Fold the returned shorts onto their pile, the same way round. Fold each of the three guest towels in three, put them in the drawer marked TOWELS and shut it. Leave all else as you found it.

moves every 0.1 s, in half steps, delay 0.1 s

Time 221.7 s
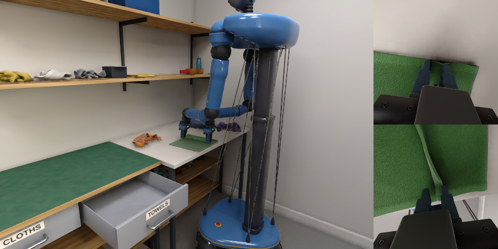C515 R542643651498598519557486581022e617575667 L493643685486592535556478580022e541573596

R485496481487500506500 L483496478492500505500
R485494484487500506520 L484494472493500504520
R484484498492498505500 L478484448493500500500
R487474513496498505500 L472472420492500495500
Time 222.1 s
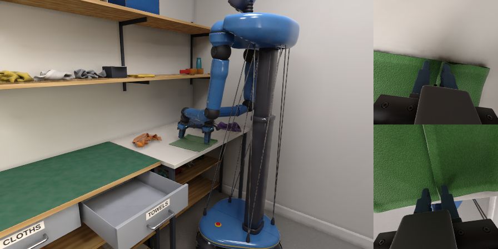C515 R538642647494599509557496582022e617575667 L489642679483594530556485581022e541573595

R487468520498498504500 L469464408491500494500
R488466522499496503500 L469466408490502492500
R488466522500496504500 L469466408490502492500
R483470525500498504500 L474466409490500495500
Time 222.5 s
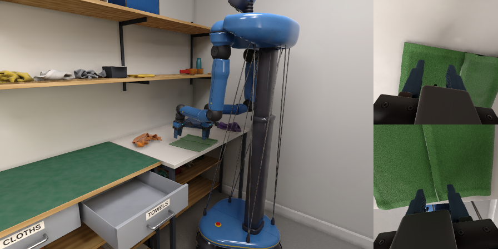C515 R535635652490599507555499584042e618575667 L482634659488596524556487582042e544574587

R455478537503496508500 L507478412491500497500
R423484547506494513500 L541488416489500498500
R412488552509494513500 L556492418490500499500
R409488554509494513500 L558494420490502499500
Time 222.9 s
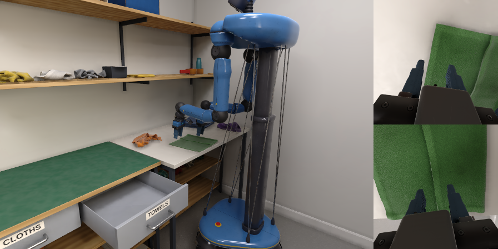C515 R523630661483598509552501585042e614575666 L486630640490598517556491582042e551575580

R409488554509494513500 L558494420490502499500
R412490548509494513500 L558494424490500499500
R415502517508494512500 L556504450492500498500
R420512483507494510500 L554516477494500499500
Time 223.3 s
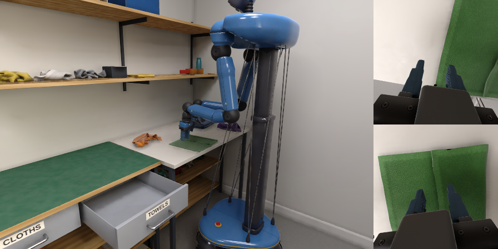C515 R503628671473595514548501588042e601574666 L499628623491599510557497582042e566572568

R422518465507494510500 L555522488496500500500
R423518462505494511500 L555520488494500499500
R423518462504494509500 L555520488
R427518464504494509500 L551522491497500499500
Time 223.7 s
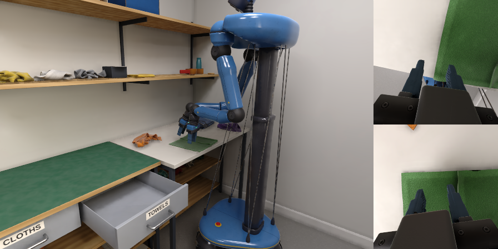C515 R486632664466592517544500590042e587570664 L511633620491599506557500582042e571569559

R445524467 L538526497
R463532472 L523532506
R470536472 L517536508
R474534474 L514532507
